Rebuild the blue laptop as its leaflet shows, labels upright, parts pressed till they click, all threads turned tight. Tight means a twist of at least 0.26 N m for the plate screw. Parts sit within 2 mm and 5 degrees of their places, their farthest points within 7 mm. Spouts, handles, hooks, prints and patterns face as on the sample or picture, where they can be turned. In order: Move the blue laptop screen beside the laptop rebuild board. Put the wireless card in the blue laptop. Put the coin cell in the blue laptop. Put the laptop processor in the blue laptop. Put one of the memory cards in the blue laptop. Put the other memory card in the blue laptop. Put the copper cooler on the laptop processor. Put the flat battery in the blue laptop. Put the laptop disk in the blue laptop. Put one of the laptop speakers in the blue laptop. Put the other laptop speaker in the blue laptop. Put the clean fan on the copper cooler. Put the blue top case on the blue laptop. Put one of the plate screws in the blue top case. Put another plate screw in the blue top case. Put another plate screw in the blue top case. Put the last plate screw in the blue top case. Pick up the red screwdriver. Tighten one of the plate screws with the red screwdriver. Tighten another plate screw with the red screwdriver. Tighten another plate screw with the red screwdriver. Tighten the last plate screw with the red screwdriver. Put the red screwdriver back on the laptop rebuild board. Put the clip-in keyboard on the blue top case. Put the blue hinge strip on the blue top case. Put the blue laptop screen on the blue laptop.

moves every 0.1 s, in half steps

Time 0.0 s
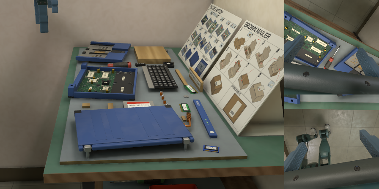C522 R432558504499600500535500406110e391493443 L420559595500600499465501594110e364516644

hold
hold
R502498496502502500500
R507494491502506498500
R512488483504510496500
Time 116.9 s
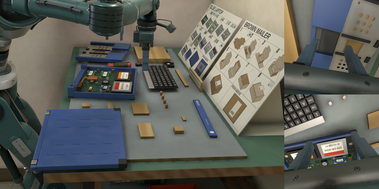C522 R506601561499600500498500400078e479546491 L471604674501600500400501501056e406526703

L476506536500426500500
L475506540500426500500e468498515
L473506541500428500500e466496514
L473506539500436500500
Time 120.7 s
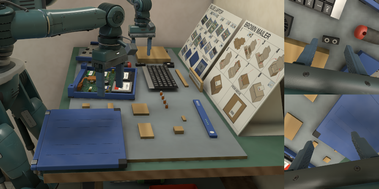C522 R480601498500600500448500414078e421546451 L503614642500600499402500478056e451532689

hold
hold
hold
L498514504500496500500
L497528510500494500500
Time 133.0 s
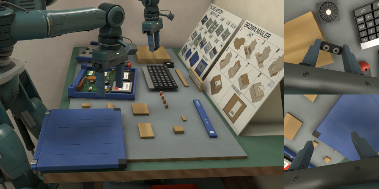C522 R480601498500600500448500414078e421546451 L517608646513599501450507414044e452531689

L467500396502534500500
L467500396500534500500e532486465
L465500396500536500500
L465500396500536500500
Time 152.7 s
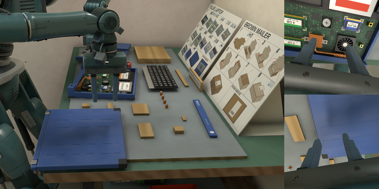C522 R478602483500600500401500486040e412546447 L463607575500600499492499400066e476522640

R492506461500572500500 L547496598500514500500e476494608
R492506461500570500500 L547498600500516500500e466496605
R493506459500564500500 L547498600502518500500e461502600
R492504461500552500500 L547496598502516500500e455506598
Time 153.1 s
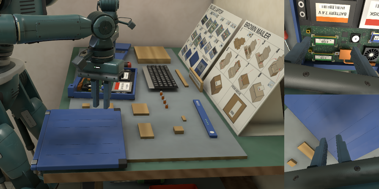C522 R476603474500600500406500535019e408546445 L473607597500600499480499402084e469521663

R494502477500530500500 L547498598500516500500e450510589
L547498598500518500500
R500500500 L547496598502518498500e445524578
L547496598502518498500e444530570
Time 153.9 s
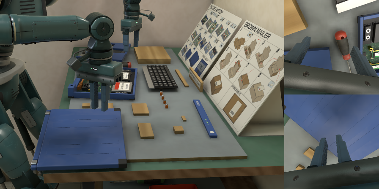C522 R476604472500600500410500543019e406546444 L493605640500600499457499410084e446530693

L548496596502514498500
L544498589502512498500
L534498570500508500500
L524498551500504500500
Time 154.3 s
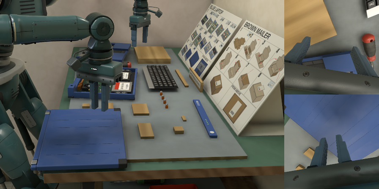C522 R476604472500600500410500543019e406546444 L501605657500600499450499413084e440533697

L513500528
hold
hold
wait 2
L500500498500502500500 B500500501
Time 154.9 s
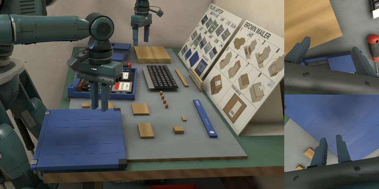C522 R476604472500600500410500543019e406546444 L502605659501600499450500413084e439533698

B500497509
L500500500 B501492523
Le502494498 B502486539
B502481553
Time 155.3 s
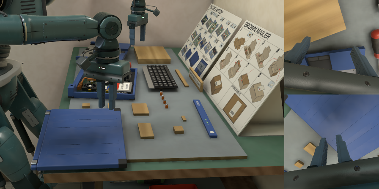C522 R482604476500600500407500537019e414546443 L497605664501600499455500411084e432532698

B503477563
R500500500 B503475569
B503475571
B503476568
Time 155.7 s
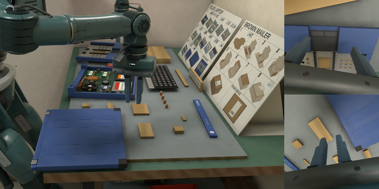C522 R500604488500600500402500518019e440546442 L477605675501600499473500404084e406532696

B503478561
B503482551
B502487537
B501493521
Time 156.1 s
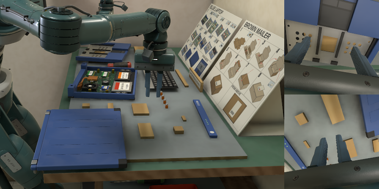C522 R512604499500600500400500502019e460546445 L460605681501600499488500401084e387532690

hold
hold
hold
hold
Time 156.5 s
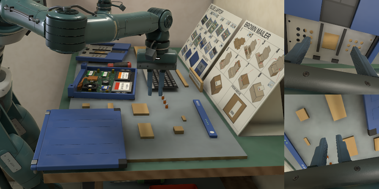C522 R513604501500600500400500501019e461546446 L459605682501600499490500401084e386532690

hold
L502512498
L506526499
L506536497
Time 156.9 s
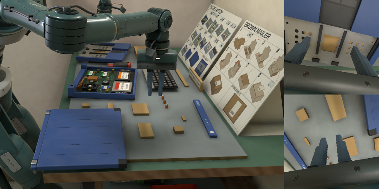C522 R513604501500600500400500501019e461546446 L460608681501600500490500401084e387532690

L506542497
L506544497
L506544499e514518500
L502538500
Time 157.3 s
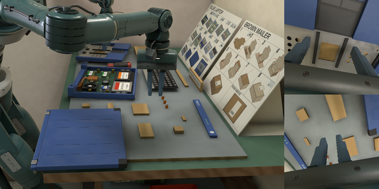C522 R513604501500600500400500501019e461546446 L461617681501600500490500401084e391535690

L500532500
L500524500502500500500
L500518500
L500510500
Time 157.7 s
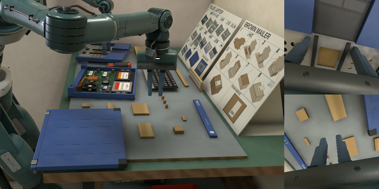C522 R513604501500600500400500501019e461545446 L461622681501600500490500401084e393537689

hold
L500500500500500500474
hold
hold
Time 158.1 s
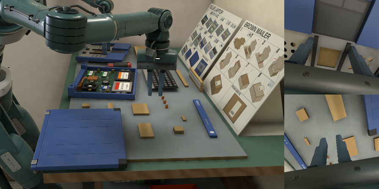C522 R513604501500600500400500501019e461546446 L461622681501600500490500401072e393537689

hold
hold
hold
L500478500
L500454498
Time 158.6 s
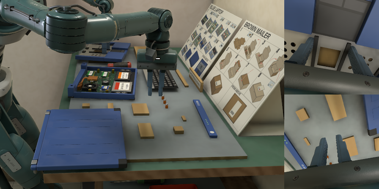C522 R513604501500600500400500501019e461546446 L461620681500600500490500401072e392537689

L505428494
L502418486
L506434460
L509460435498498500500
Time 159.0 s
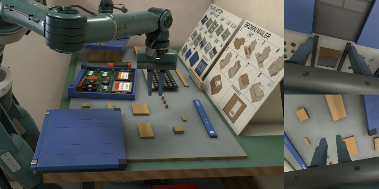C522 R513604501500600500400500501019e461545446 L462606675500600500490500400072e390534690

L511482419e529484493
L510494415
L510498413500498498500
L510498413
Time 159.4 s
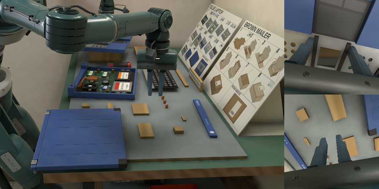C522 R513604501500600500400500501019e461546446 L464605657501600500492500400072e397531688

L512496415
L512496415500498500500e555486480
L510498415e557486476
L510498413e557486472
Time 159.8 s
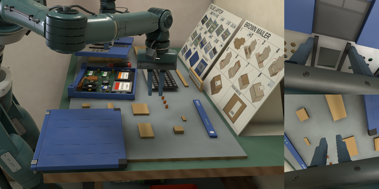C522 R513604501500600500400500501019e461546446 L467605638500600500493500400072e409529684

L510496415498498500500
L512496415
L512496415
L510498415500498498500
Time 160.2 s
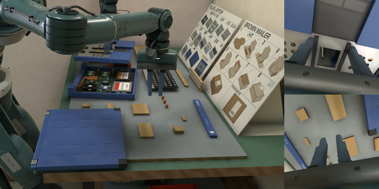C522 R513604501500600500400500501019e461546446 L469605620500600500495500400072e422527676

L510498413
L510496413e561494444
L512496415498498500500e557494442
L512496415e551496443
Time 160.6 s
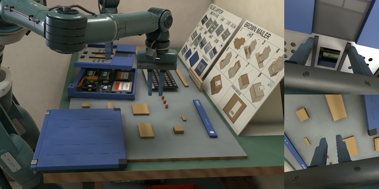C522 R513604501500600500400500501019e461546446 L472605601500600499497499400072e435526665

L510498415e549500437
L509498417500500498500e545502437
L509508420500498498500e544510432
L508524430e537516438
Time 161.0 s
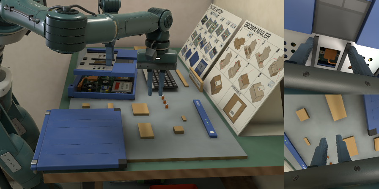C522 R513604501500600500400500501019e461546446 L474605585500600500498500400072e446527651

L505536458e522520462
L504538486e510520485
L502524500
hold
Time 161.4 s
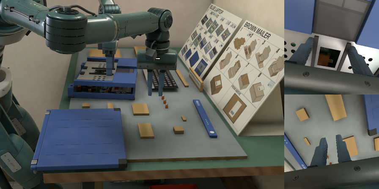C522 R513604501500600500400500501019e461546446 L475613580500600499498499400072e449532645

hold
hold
L498504502
L498510504
L498516502
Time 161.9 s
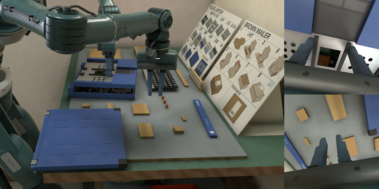C522 R513604501500600500400500501019e461546446 L474614580500600499498499400072e449532646

L500516502
L500514500
L500510500
hold
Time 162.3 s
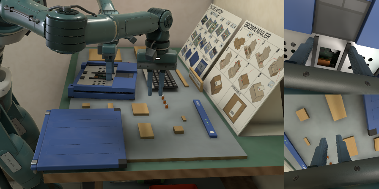C522 R513604501500600500400500501019e461546446 L474618580500600499498499400072e449534645

hold
hold
L500500500
L500502500
L500504500
